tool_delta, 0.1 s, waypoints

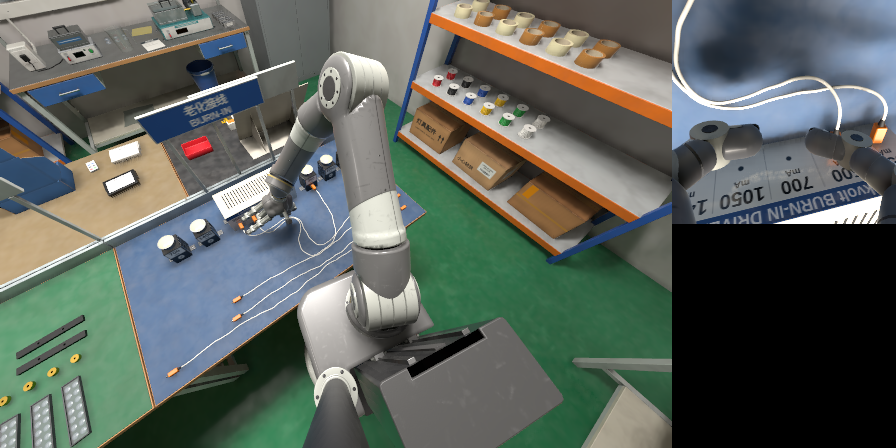R -258 815 509, -30 95 7, -84 -22 -49, 32, tips 0 -29 158, 30 125 157, 0 26 160, -30 124 158. Base. Camera 1698, 0 86 50, 100 0 0

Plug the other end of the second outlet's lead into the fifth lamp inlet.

R516434475509495523499t500500500i500500500m500500500r500502499 B500500500
